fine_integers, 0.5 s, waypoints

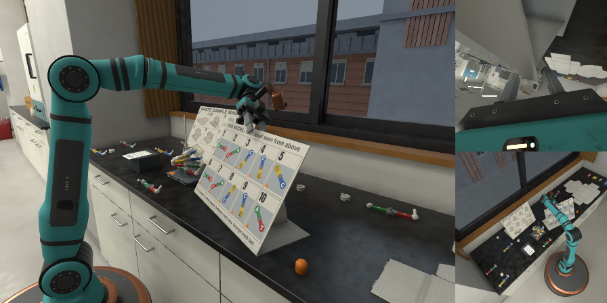R 610 -287 1057, -44 -71 -56, 86 -13 -50, 50. Base. Camera 57 -864 1231, 58 76 -28, 80 -60 -1
61034,-28712,105732,17685,19442,-13772,5001,0,0,0

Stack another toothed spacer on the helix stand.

64873,-22382,110411,17679,19447,-13784,5001,-6,-2,0
